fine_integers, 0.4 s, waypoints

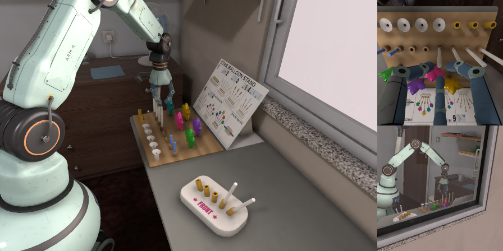R 504 109 163, 0 0 -100, 87 49 0, 25, tips 0 -21 146, 18 10 146, -18 10 146. Base. Camera -148 -546 652, 66 51 -56, 62 -78 3
50370,10854,16294,15875,27102,73,2494,0,-2055,14603,1780,1017,14638,-1759,1024,14601,0,0,0

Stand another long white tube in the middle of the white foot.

50348,10815,8553,15903,27126,46,2594,0,-2107,14609,1819,1039,14636,-1771,1026,14597,-3,-1,-1
